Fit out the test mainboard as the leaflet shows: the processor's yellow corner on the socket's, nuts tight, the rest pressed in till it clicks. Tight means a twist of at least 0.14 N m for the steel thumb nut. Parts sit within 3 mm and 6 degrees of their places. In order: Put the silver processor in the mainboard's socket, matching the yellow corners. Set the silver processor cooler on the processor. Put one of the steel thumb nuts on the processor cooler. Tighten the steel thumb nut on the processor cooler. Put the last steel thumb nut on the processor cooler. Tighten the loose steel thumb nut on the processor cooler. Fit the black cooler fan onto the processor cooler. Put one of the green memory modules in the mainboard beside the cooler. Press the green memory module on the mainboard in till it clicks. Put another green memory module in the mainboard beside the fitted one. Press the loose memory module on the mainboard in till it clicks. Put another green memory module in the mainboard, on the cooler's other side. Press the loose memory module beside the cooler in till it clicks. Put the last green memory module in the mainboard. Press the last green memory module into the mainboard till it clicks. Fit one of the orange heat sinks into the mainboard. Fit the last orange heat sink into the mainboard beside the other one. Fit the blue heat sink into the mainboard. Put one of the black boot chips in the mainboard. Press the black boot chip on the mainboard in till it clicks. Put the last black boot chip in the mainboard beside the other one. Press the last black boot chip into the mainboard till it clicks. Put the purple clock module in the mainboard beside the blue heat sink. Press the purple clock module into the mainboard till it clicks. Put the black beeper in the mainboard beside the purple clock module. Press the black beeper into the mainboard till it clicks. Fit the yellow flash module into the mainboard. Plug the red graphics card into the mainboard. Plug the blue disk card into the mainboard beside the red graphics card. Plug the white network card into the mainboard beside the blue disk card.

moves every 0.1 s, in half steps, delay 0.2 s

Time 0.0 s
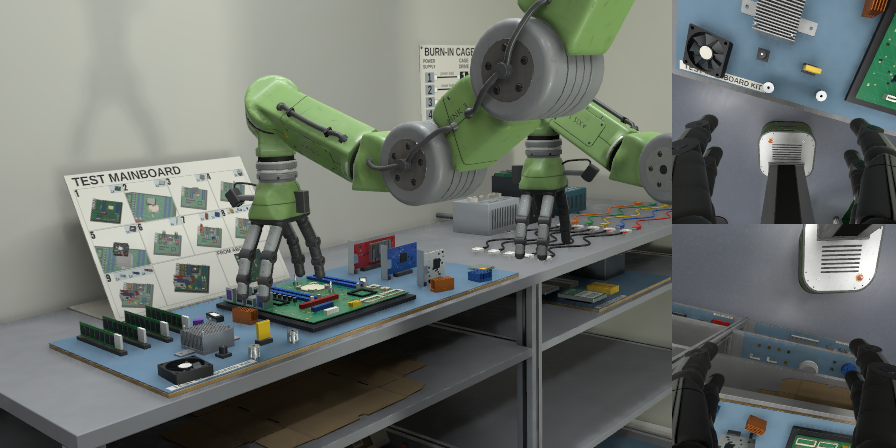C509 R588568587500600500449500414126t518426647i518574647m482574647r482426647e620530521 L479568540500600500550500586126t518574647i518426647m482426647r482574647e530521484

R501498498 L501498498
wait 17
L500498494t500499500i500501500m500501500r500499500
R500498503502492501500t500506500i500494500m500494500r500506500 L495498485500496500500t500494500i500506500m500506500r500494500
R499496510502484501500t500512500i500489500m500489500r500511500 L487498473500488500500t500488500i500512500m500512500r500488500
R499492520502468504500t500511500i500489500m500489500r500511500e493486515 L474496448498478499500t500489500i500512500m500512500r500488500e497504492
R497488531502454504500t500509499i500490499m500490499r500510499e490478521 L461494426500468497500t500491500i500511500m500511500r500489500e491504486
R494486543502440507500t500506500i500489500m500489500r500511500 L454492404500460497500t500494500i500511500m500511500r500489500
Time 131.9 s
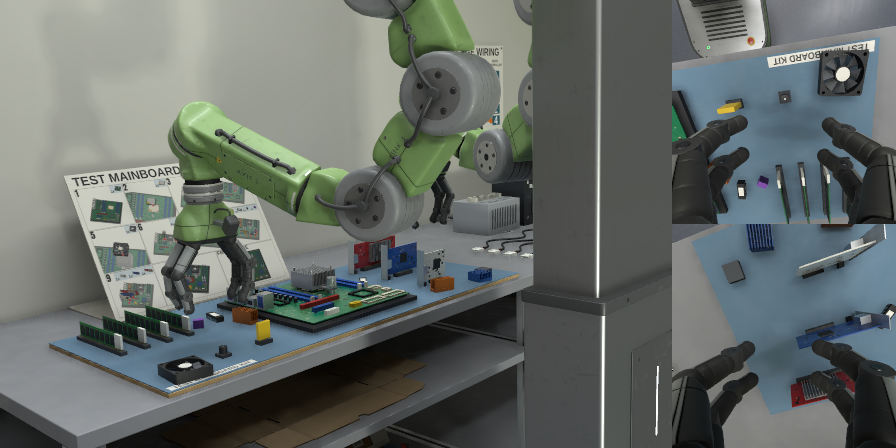C509 R546570676500600500412500452056t519464646i518536647m482536647r482464647e578531610 L450576546500600501419501442074t518545647i518456646m482455646r482544646e516536513

L480548428499496501500
L488548458
L497540480
L498526493
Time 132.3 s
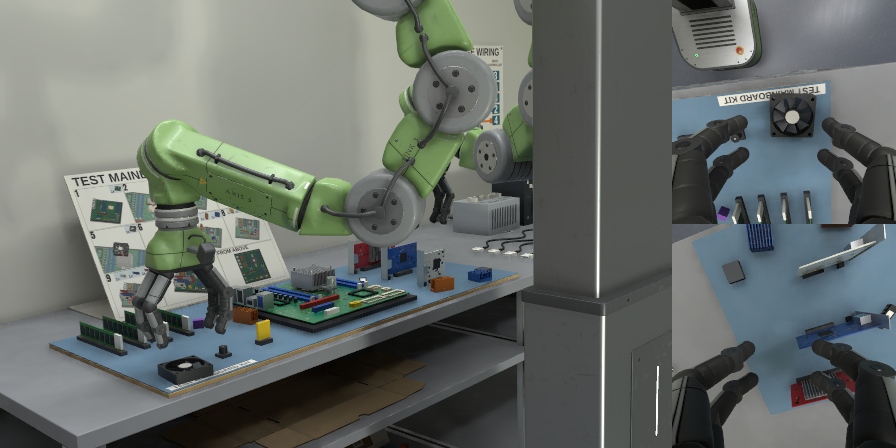C509 R546570676500600500412500452056t519464646i518536647m482536647r482464647e578531610 L444583527500600501420501440074t518545647i518456646m482455646r482545646e517538511

L503514497
L501504499
hold
hold
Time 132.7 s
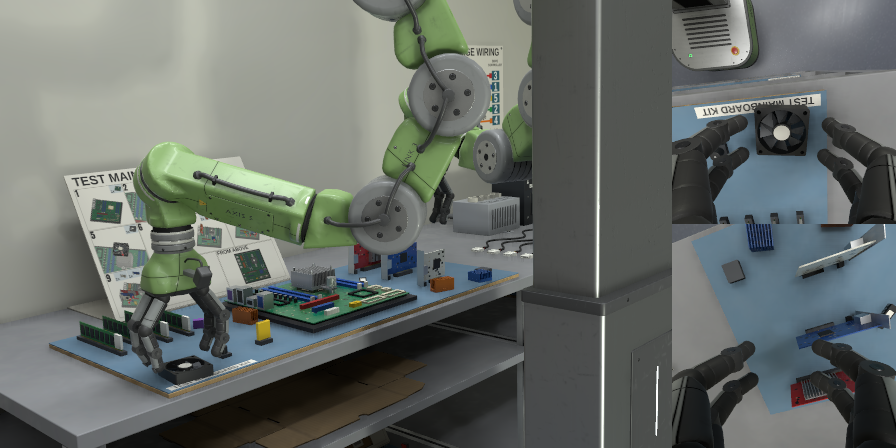C509 R546570676500600500412500452056t519464646i518536647m482536647r482464647e578531610 L443589524500600501420500440074t518545647i518456646m482455646r482545646e518540510

hold
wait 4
L503508500
L504516501500498500500
L503518503
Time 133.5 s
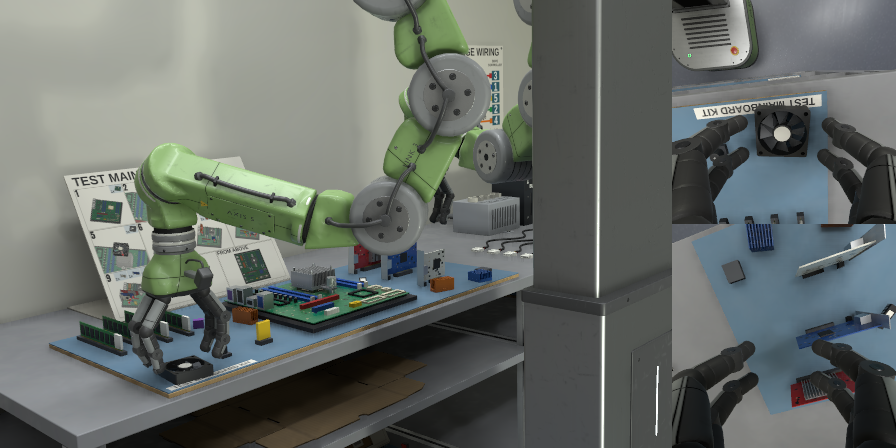C509 R546570676500600500412500452056t519464646i518536647m482536647r482464647e578531610 L444589525500600500420500440074t518545647i518456646m482455646r482545646e518540510

L501516501
L501510499
L503506497
hold
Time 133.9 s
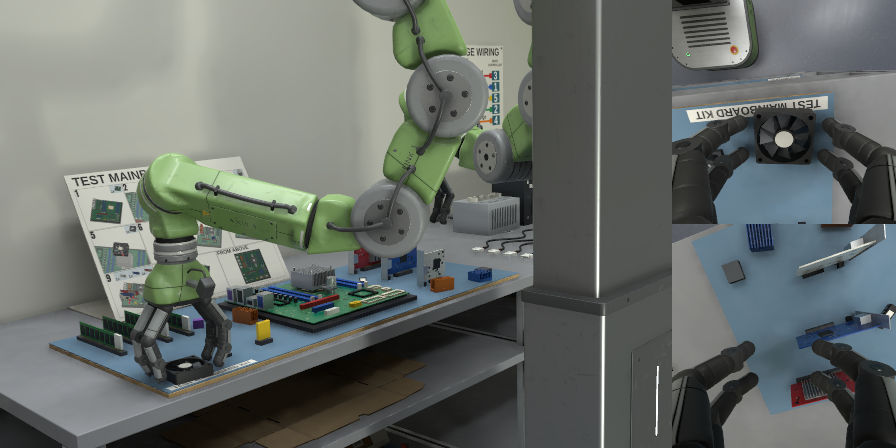C509 R546570676500600500412500452056t519464646i518536647m482536647r482464647e578531610 L444593525500600500421500439074t518545647i518456646m482455646r482545646e519541510

hold
hold
Lt500494500i500506500m500506500r500494500
Lt500489500i500511500m500512500r500489500
Lt500488500i500512500m500512500r500488500
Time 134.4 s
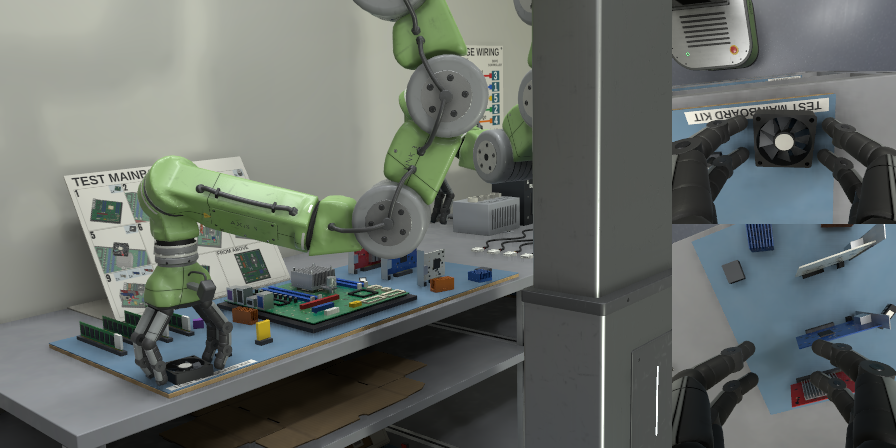C509 R546570676500600500412500452056t519464646i518536647m482536647r482464647e578531610 L444594525500600500421500439073t518545647i518456646m482455646r482544646e519541510

Lt500498500i500504500m500504500r500496500
Lt500493498i500512498m500512498r500488498
Lt500485497i500522495m500522495r500478495
Lt500481496i500528493m500527493r500472493
hold
Lt500482496
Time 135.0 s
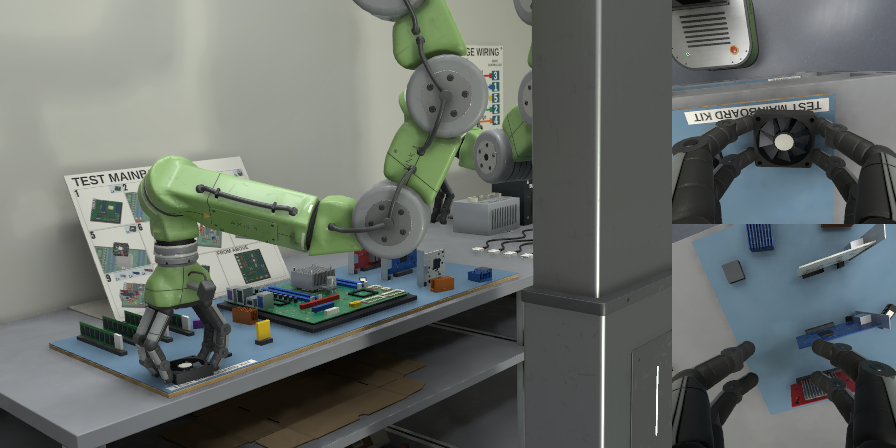C509 R546570676500600500412500452056t519464646i518536647m482536647r482464647e578531610 L444594525500600500421500439055t518536646i518465646m482465646r482535646e519541510

Li500526493
L501496499
L501490499
L501476501
L503458503
L507436515
L516422535499498499500
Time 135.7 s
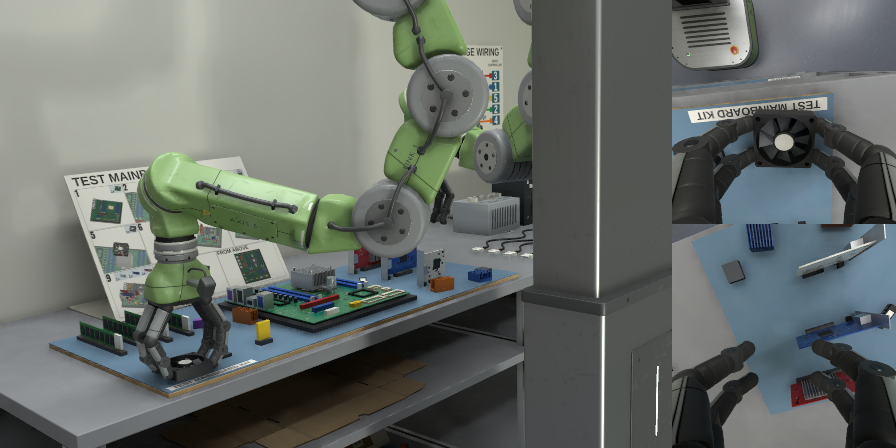C509 R546570676500600500412500452056t519464646i518536647m482536647r482464647e578531610 L444592525500600500421500439054t518535646i518465646m482465646r482535646e519541510

L527422562
Re499502501 L539436587500496500500e497466506
L546458605501496499500
L550480612501496499500
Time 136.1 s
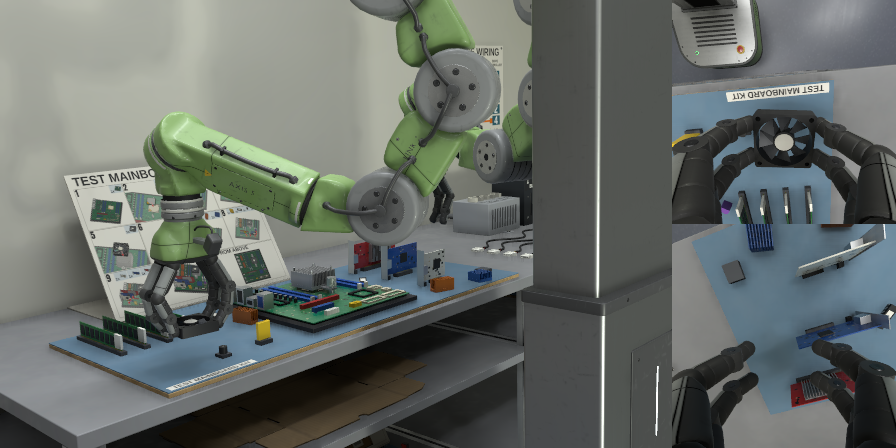C509 R546570676500600500412500452056t519464646i518536647m482536647r482464647e578531610 L447577532500600500421499438054t518535646i518465646m482465646r482535646e518537511

L550492615501496499500
L551498618501496499500
L551500618501496499500
L552500616501496499500
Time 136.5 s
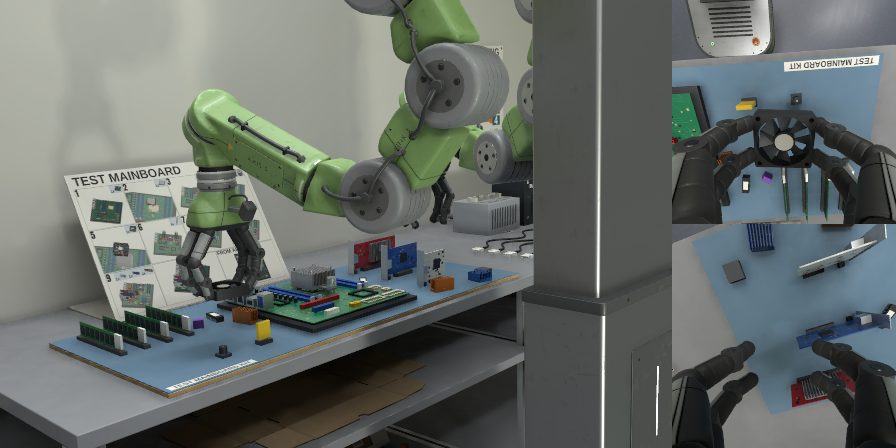C509 R546570676500600500412500452056t519464646i518536647m482536647r482464647e578532610 L456571555499600499423499436054t518535646i518465646m482465646r482535646e517534513

L552498616503496500500
L553498618504496499500
L553498618504496499500
L552498616501496499500
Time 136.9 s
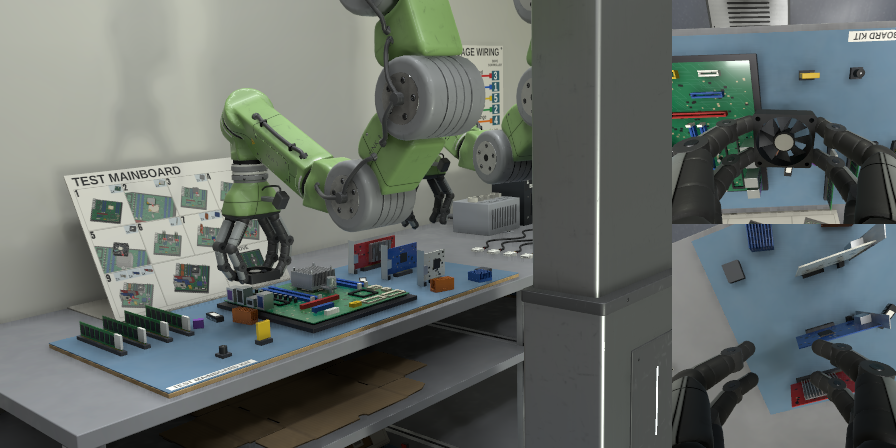C509 R546570676500600500412500452056t519464646i518536647m482536647r482464647e578532610 L467572579499600499425499434054t518535646i518465646m482465646r482535646e512535522

L552498616501496499500
L552500616503496500500
L547504609503496500500
L542508595
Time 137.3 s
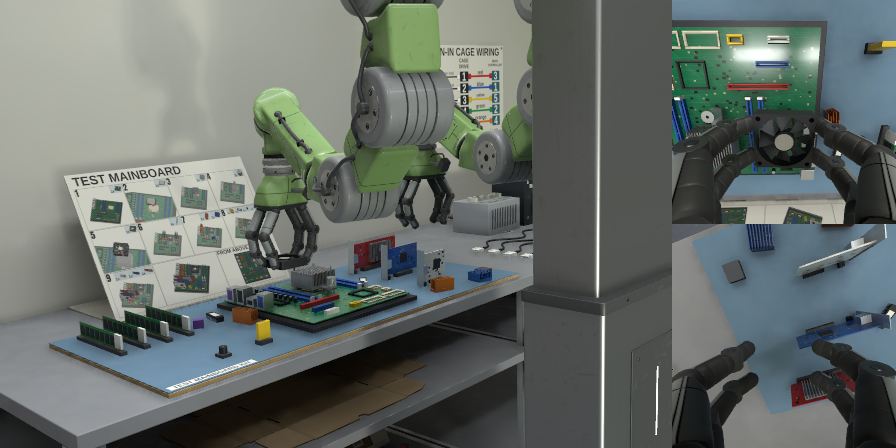C509 R546570676500600500412500452056t519464646i518536647m482536647r482464647e578532610 L477572603500600498427499431054t518535646i518465646m482465646r482535646e508534538

L534514571504498498500
L522518546
L512518522
L504514507
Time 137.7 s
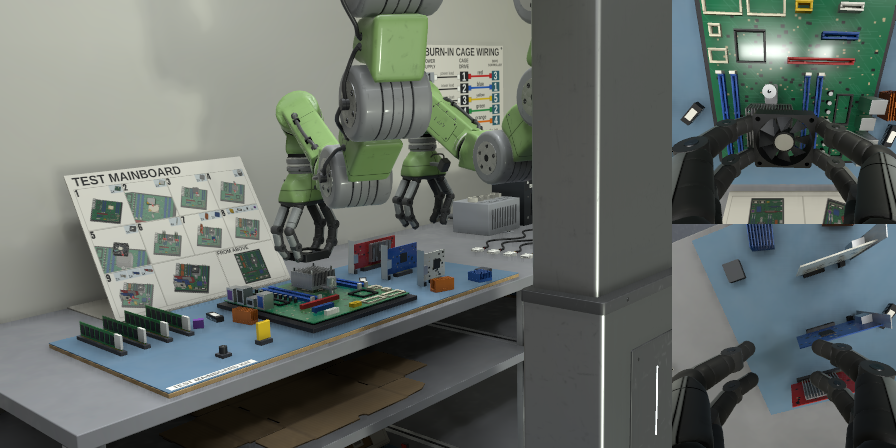C509 R546570676500600500412500452056t519464646i518536647m482536647r482464647e578532610 L486574623500600499429499430054t518535646i518465646m482465646r482535646e508531552

hold
hold
L500500497
hold
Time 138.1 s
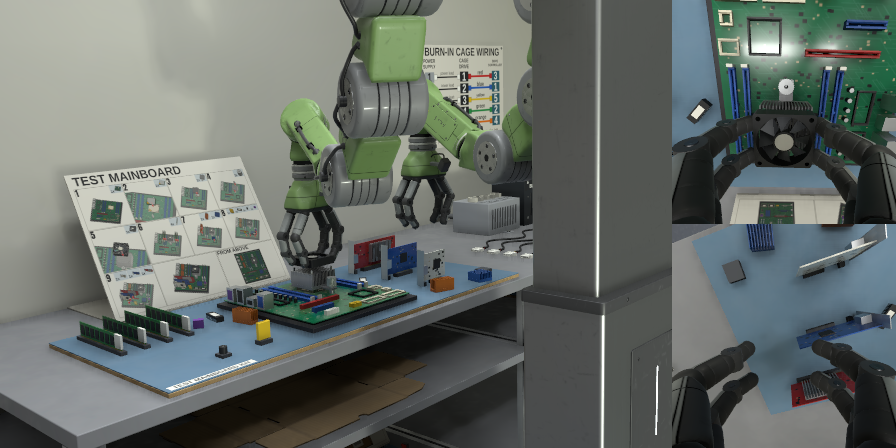C509 R546570676500600500412500452056t519464646i518536647m482536647r482464647e578532610 L487577626500600500429500430054t518535646i518465646m482465646r482535646e508531554

hold
hold
L500500494
L500502494
L500502494
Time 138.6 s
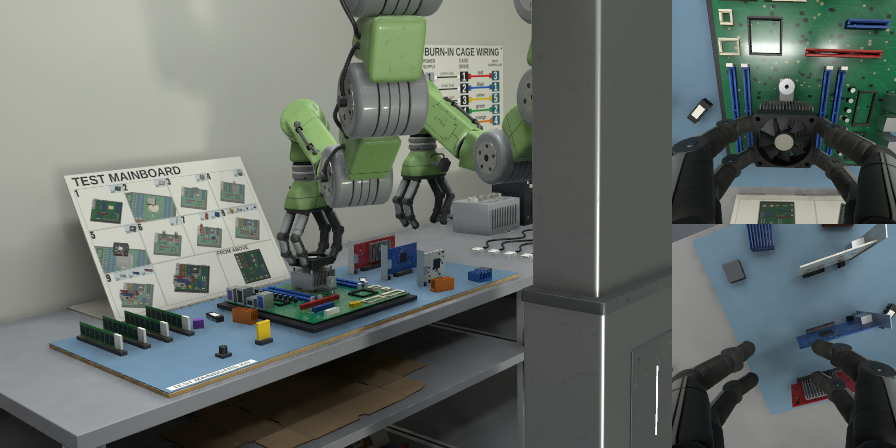C509 R546570676500600500412500452056t519464646i518536647m482536647r482464647e578532610 L487577627500600500429500430054t518535646i518465646m482465646r482535646e508531554

L500504497
L500508497
L500508497
L500504497
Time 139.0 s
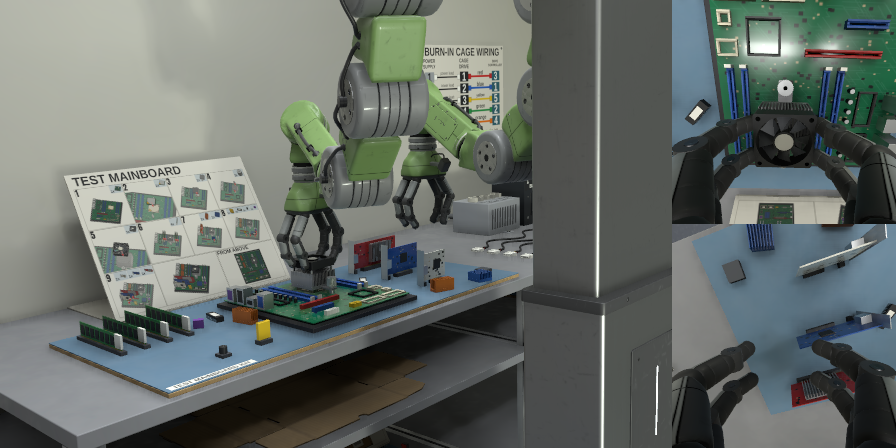C509 R546570676500600500412500452056t519464646i518536647m482536647r482464647e578532610 L487578626500600500429500430054t518535646i518465646m482465646r482535646e509532553

L500502497
hold
hold
hold
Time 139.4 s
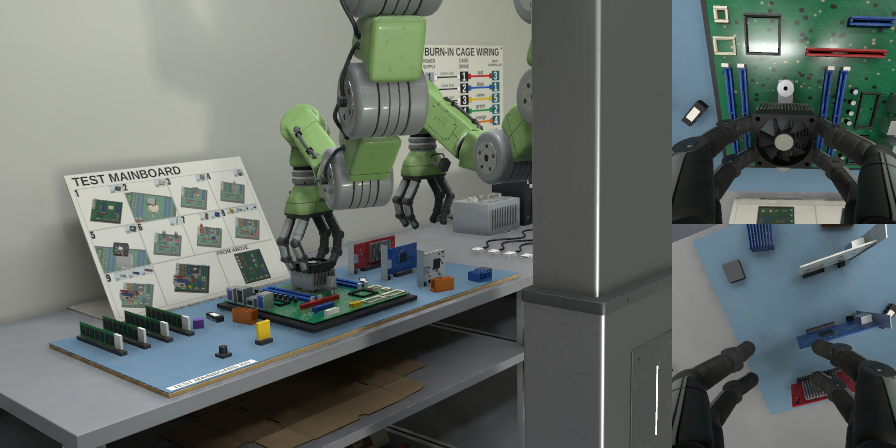C509 R546570676500600500412500452056t519464646i518536647m482536647r482464647e578532610 L487580626500600500429500430054t518535646i518465646m482465646r482535646e509532553

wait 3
L500498494
hold
hold
L500498497
hold
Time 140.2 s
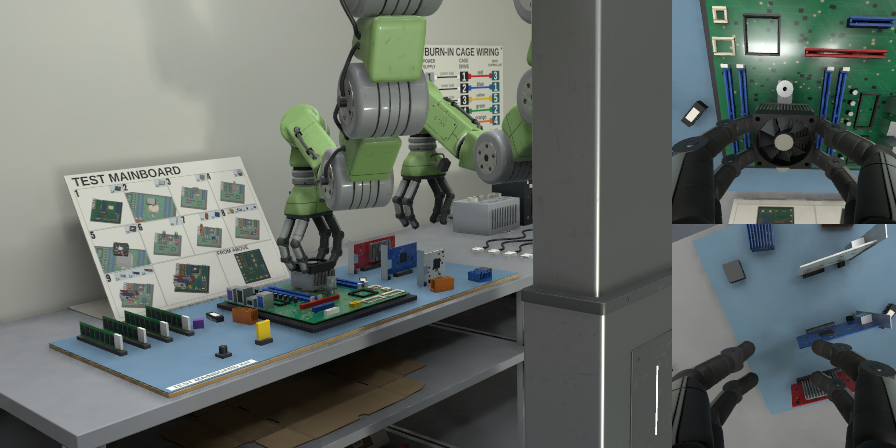C509 R546570676500600500412500452056t519464646i518536647m482536647r482464647e578532610 L487580626500600500429500430054t518535646i518465646m482465646r482535646e509532553

hold
L501504496
L500510494
L500514494
L501518493
L500524492
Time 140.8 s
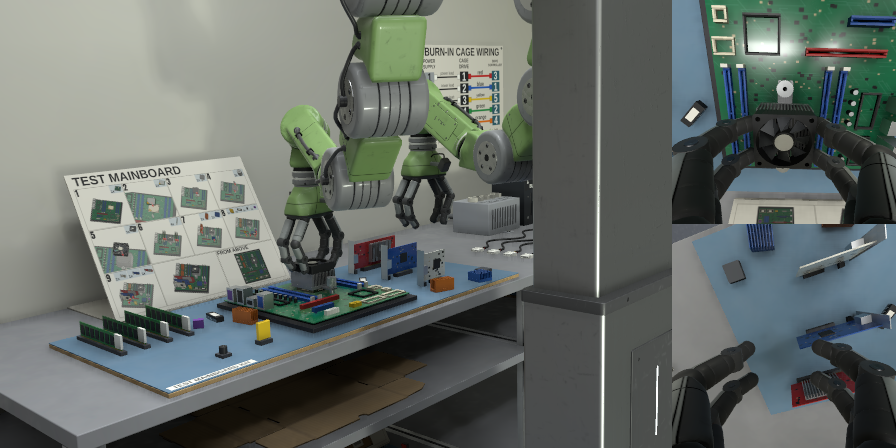C509 R546570676500600500412500452056t519464646i518536647m482536647r482464647e578532610 L487580626500600501429500430054t518535646i518465646m482465646r482535646e509532553

L500526492
L500526492497498500500
hold
hold
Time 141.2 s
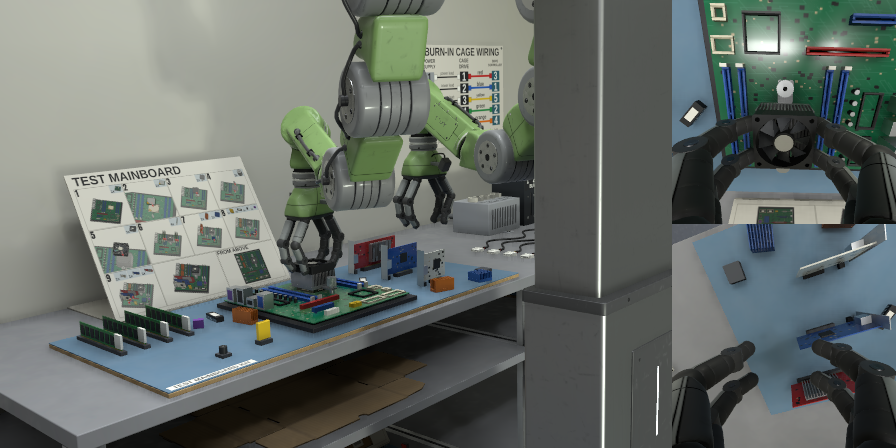C509 R547570675500600500412500452056t519464646i518536647m482536647r482464647e578532610 L487581626500600501429501430054t518535646i518465646m482465646r482535646e509533553

L500518492499500499500t500487497i500520496m500520496r500480496
L501512493t500495499i500507499m500507499r500493499
L500506494t500501500i500500501m500500501r500501500
L500502494t500501500i500499500m500499500r500501500
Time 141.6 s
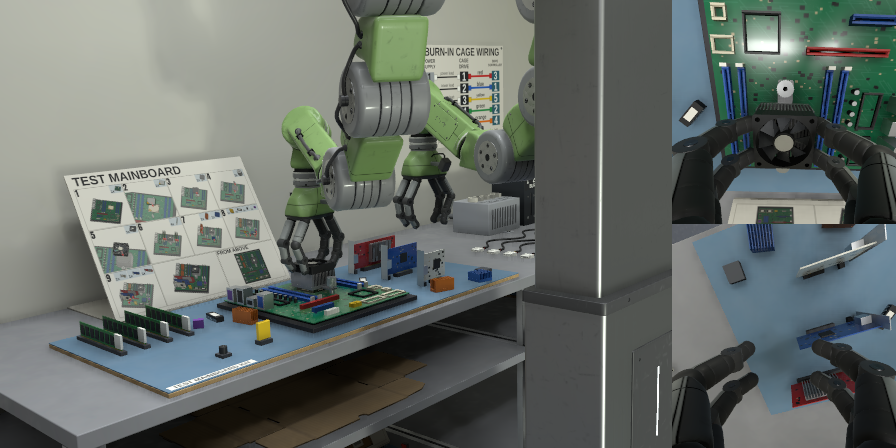C509 R547570676500600500412500452056t519464646i518536647m482536647r482464647e578532610 L487580626499600501429500429054t518535646i518465646m482465646r482535646e509532553

L500500494t500502500i500499500m500499500r500501500
L501496496t500502500i500498500m500498500r500502500
L501494496t500505500i500496500m500496500r500505500
L500494497i500495500m500495500
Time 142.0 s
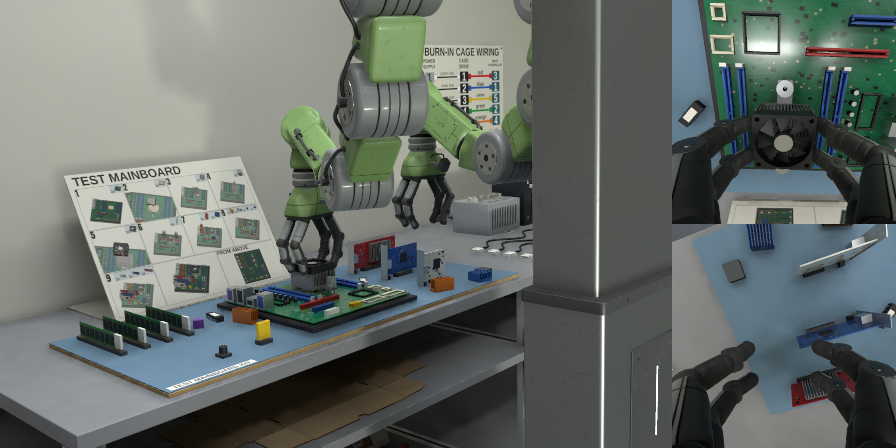C509 R546570676500600500412500452056t519464646i518536647m482536647r482464647e578532610 L487581626500600500429500429059t518538646i518462646m482462646r482537646e509533553

L500490497i500497500m500497500
L500486497
L500482497
L500480497
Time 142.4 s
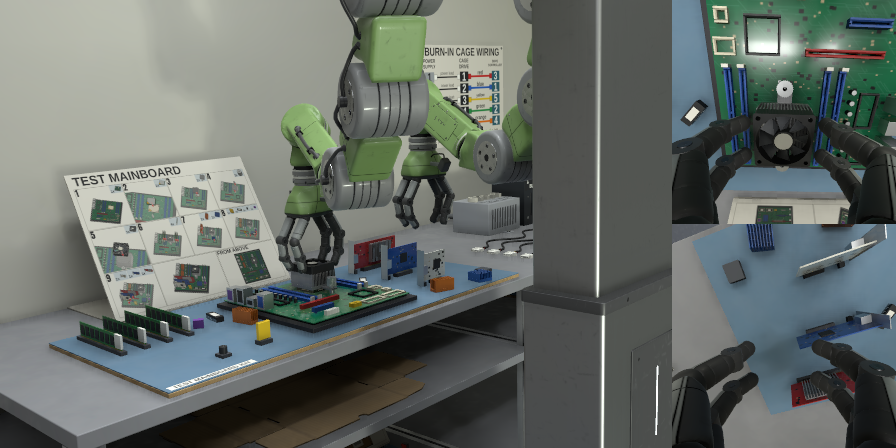C509 R546570676500600500412500452056t519464646i518536647m482536647r482464647e578532610 L487579626500600500429500429067t518542646i518458646m482458646r482541646e509532553

L500480497t500500501
L500484497
L500490497
hold
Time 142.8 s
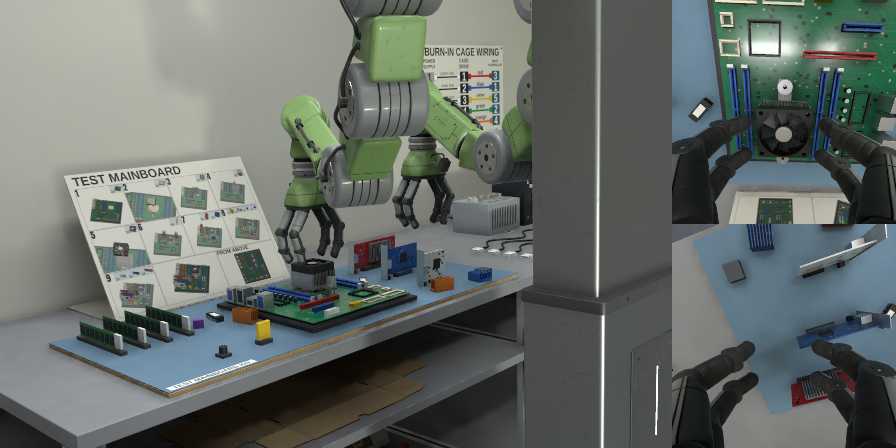C509 R546570676500600500412500452056t519464646i518536647m482536647r482464647e578532610 L487575626500600500429500429068t518542646i518458646m482458646r482541646e509531554

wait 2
L496492496t500495500i500506501m500506501r500494501
L486488492t500489500i500511501m500511501r500489501
L464490482t500488499i500512500m500512500r500488500
L441496471t500488500i500512500m500512500r500488500
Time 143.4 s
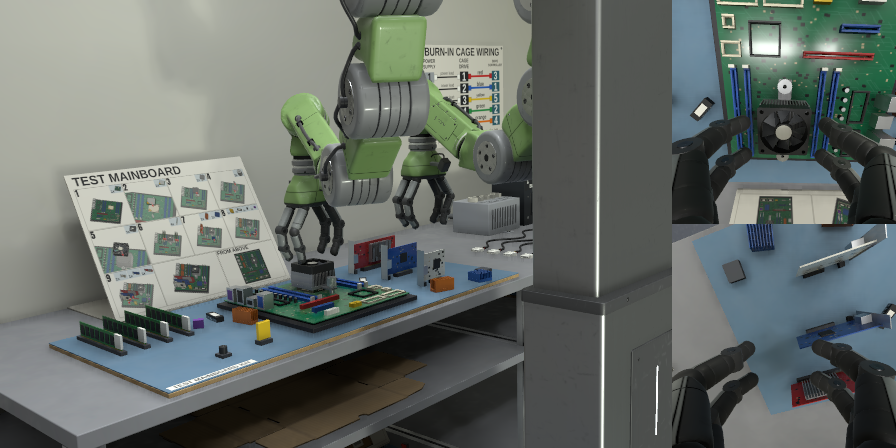C509 R546570676500600500412500452056t519464646i518536647m482536647r482464647e578532610 L487574626500600500429500429066t518541647i518459646m482459646r482541646e508531554

L417498462t500488500i500513500m500512500r500488500
L399498455t500488500i500512500m500512500r500488500
L389498451
L386498451t500494498i500508497m500508497r500492497
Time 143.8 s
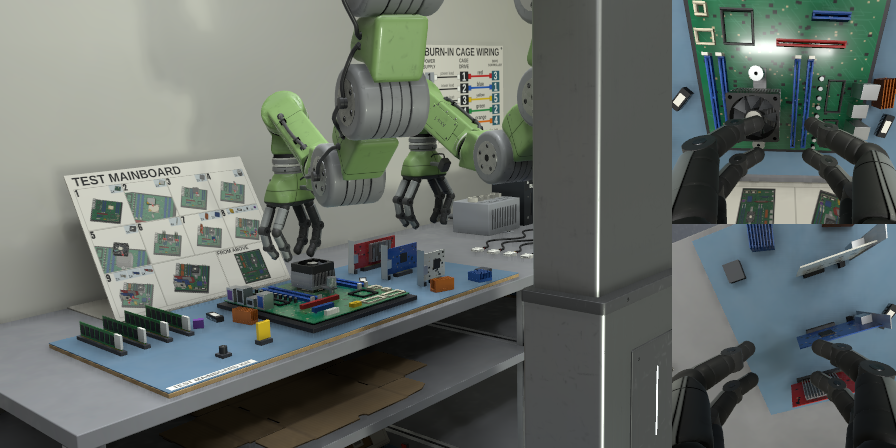C509 R546570676500600500412500452056t519464646i518536647m482536647r482464647e578532610 L476573621500600500429500429036t518526647i518474647m482474647r482526647e504531552

L387498450t500498500i500503500m500502500r500498500
L387498450t500498499i500504499m500503499r500497499
L387500450t500492497i500512496m500512496r500489496
L389502451t500499501i500501501m500502501r500498501
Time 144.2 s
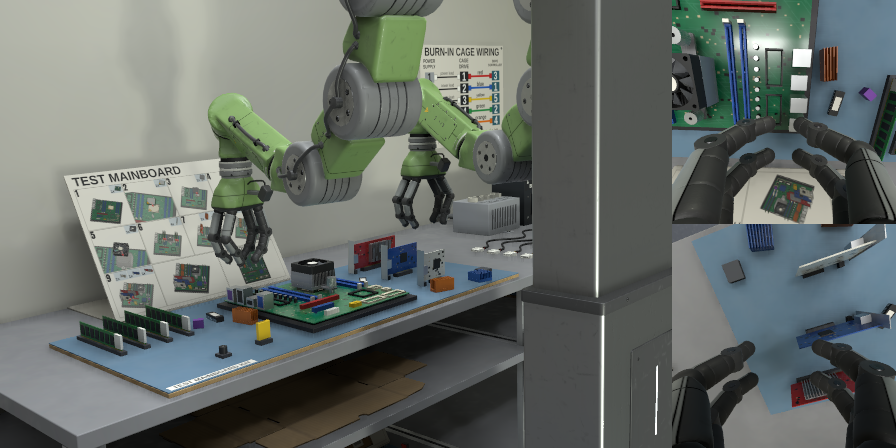C509 R546570676500600500412500452056t519464646i518536647m482536647r482464647e578532610 L452573612500600500429500429016t518516646i518484646m482483645r482516645e494529549

L390508450t500496499i500506498m500506498r500494498
L393516453t500503503i500494503m500495503r500505503
L413530461t500502501
L436540472i500495502m500496502r500504502
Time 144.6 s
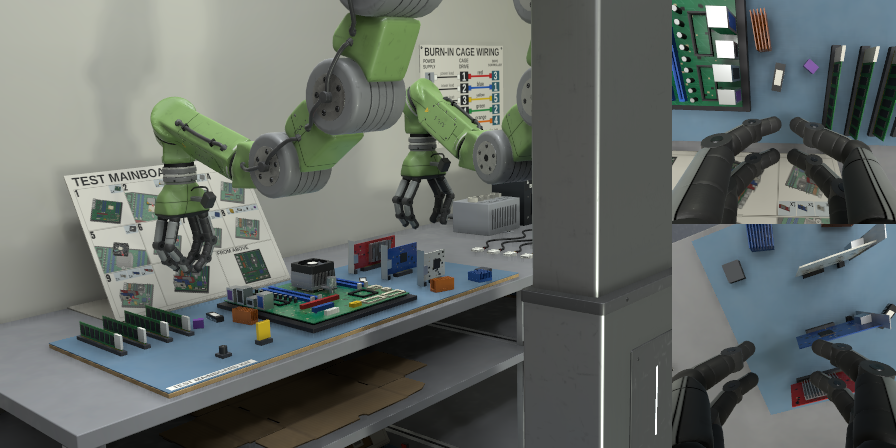C509 R546570676500600500412500452056t519464646i518536647m482536647r482464647e578532610 L429574602501600500429500429008t518513646i518489645m482488645r482512645e483525548

L464542482
L486534492
L500522497
L504512498
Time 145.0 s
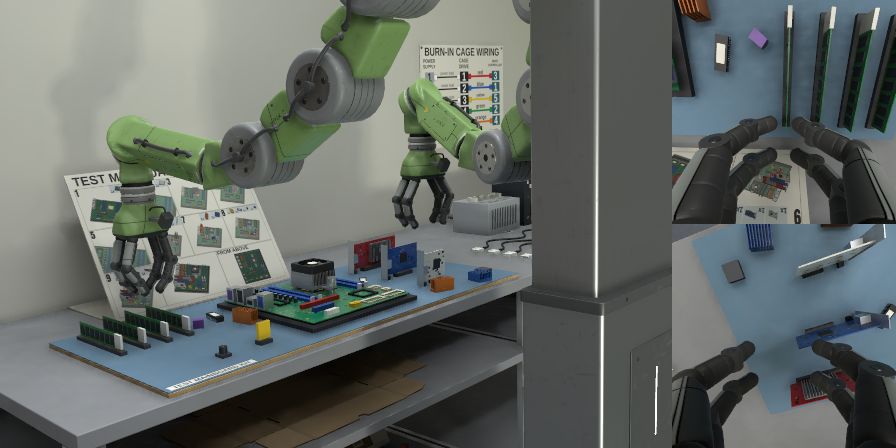C509 R546570676500600500412500452056t519464646i518536647m482536647r482464647e578532610 L414582595501600500429500429014t518515647i518485647m482485647r482515647e474521547

hold
L503500500500502500500
hold
hold
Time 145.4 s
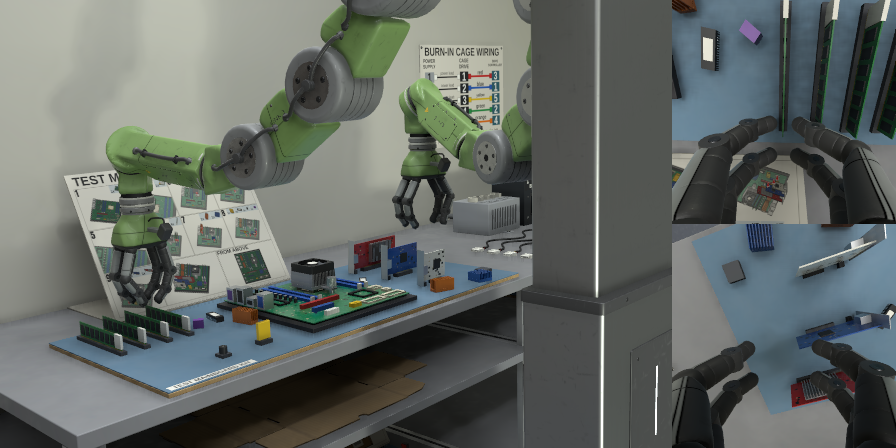C509 R546570676500600500412500452056t519464646i518536647m482536647r482464647e578532610 L414585595500600500429500429014t518515647i518485647m482485647r482515647e474522547

hold
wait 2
L504498498
hold
hold
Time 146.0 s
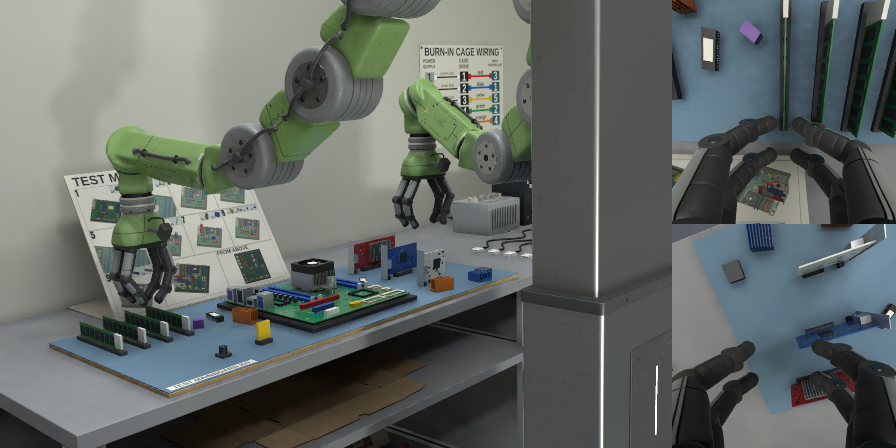C509 R546570676500600500412500452056t519464646i518536647m482536647r482464647e578532610 L414585596500600500429500430014t518515647i518485647m482485647r482515647e474522547

hold
L500506497500498500500
L499514499
L500516500
L501514499
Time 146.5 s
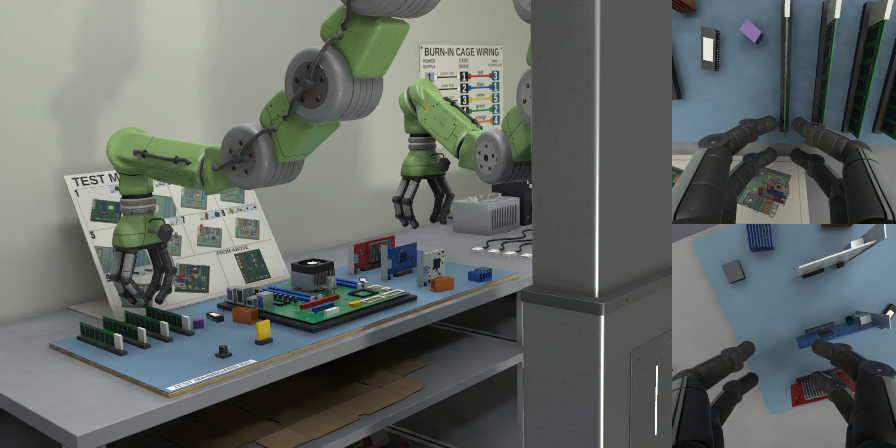C509 R546570676500600500412500452056t519464646i518536647m482536647r482464647e578532610 L414586596500600500429500429014t518515647i518485647m482485647r482515647e474522547

L501510499
hold
L501500499
hold
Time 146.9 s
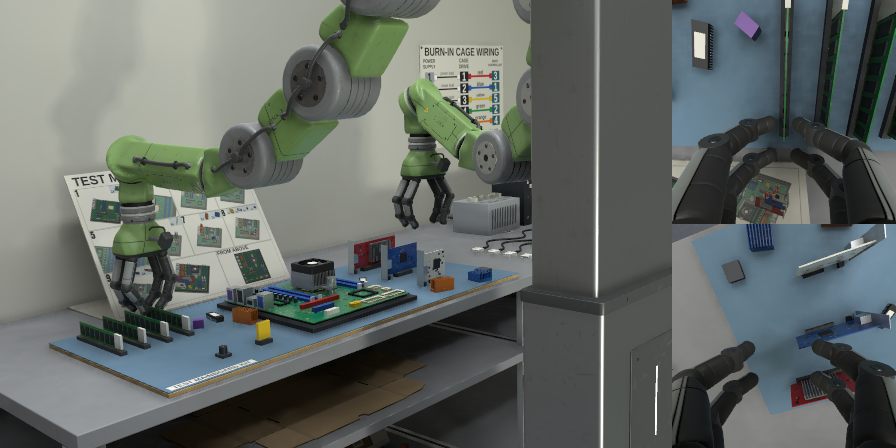C509 R546570676500600500412500452056t519464646i518536647m482536647r482464647e578532610 L414589596500600500429500429014t518515647i518485647m482485647r482515647e474522547

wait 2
Lt500495500i500506500m500505500r500495500
hold
Lt500495500i500506500m500505500r500495500
Lt500495500i500506500m500505500r500495500
Lt500495500i500506500m500505500r500495500
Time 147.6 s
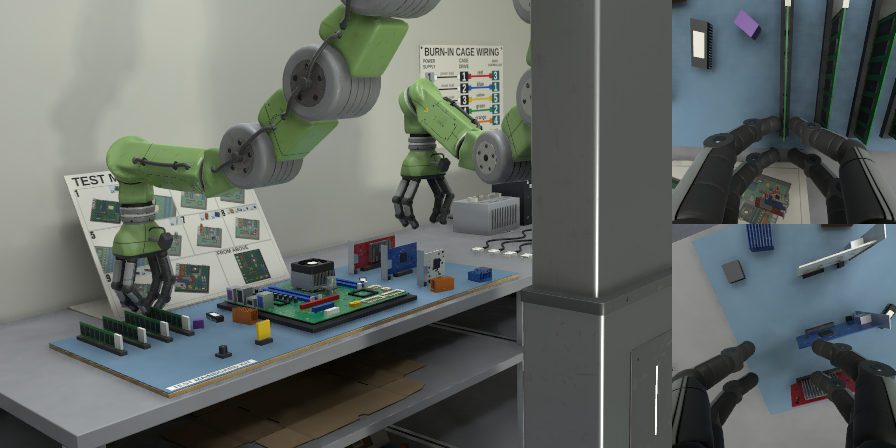C509 R546570676500600500412500452056t519464646i518536647m482536647r482464647e578532610 L414589596500600500429500429005t518511647i518489647m482489647r482511647e474522548

Lt501500500i500501500m500505500r500495500
Lt500494497i500511495m500508496r500492496
Lt500487493i500520489m500517490r500483490
Lt500481490i500527484m500524485r500476485
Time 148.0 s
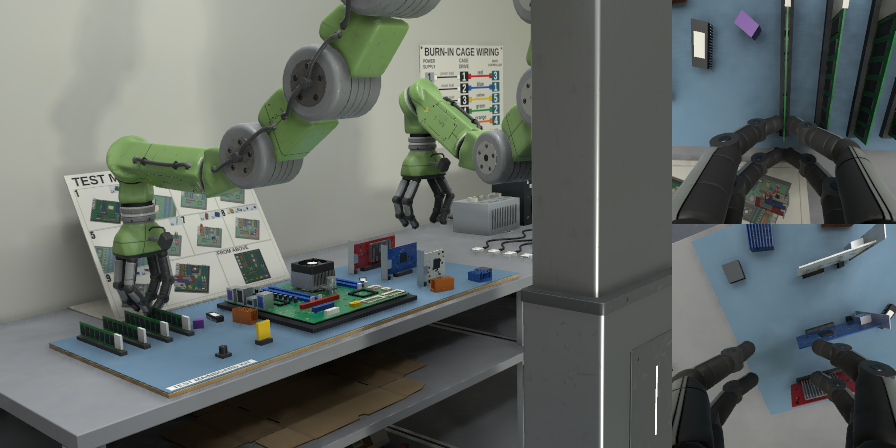C509 R546570676500600500412500452056t519464646i518536647m482536647r482464647e578532610 L414589596500600500429500429001t519509647i518492648m482493647r482507647e474521548

hold
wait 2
L503496497
L503494497
L501488499
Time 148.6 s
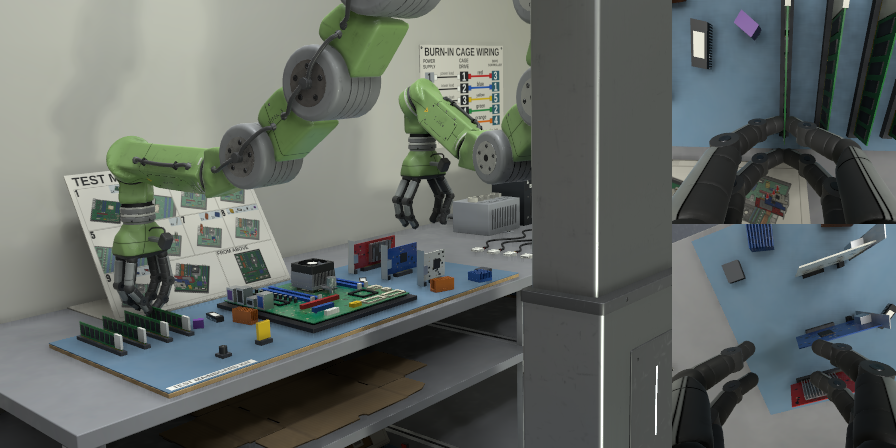C509 R546570676500600500412500452056t519464646i518536647m482536647r482464647e578532610 L414589596500600500429500429000t519507646i518493647m482495645r482505645e474522548

L501480499
L501462499
L504440498
L510422504
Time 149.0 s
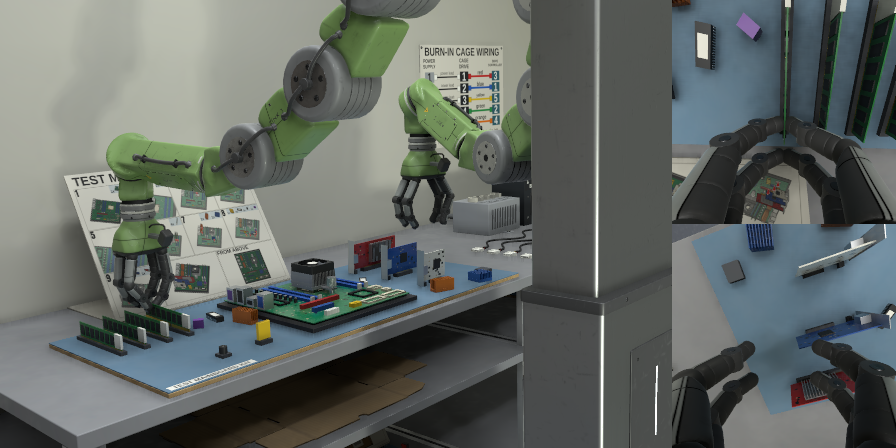C509 R546570676500600500412500452056t519464646i518536647m482536647r482464647e578532610 L414587596500600500429500429000t519507646i518493647m482495645r482505645e474522547

L519412510
L533424521
L549454533
L570482548
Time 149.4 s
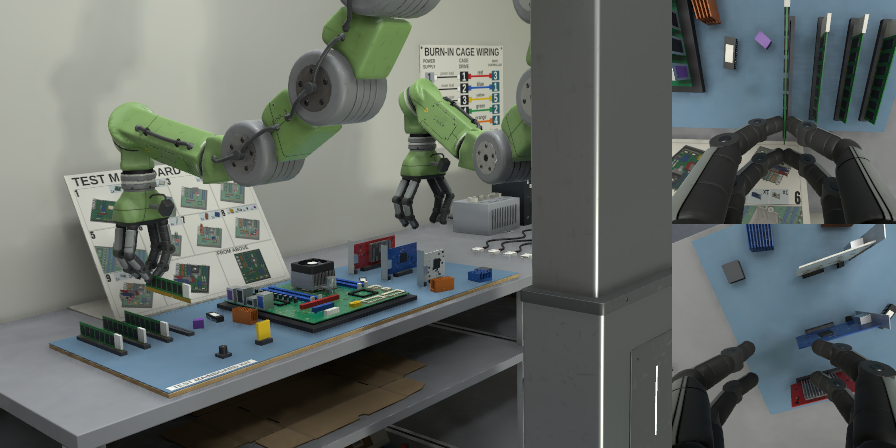C509 R546570676500600500412500452056t519464646i518536647m482536647r482464647e578532610 L415573597500600500429500429000t519507646i518493647m482495645r482505645e475520548

L589494560
L602498570499500499500
L608500573
L606500571499500499500
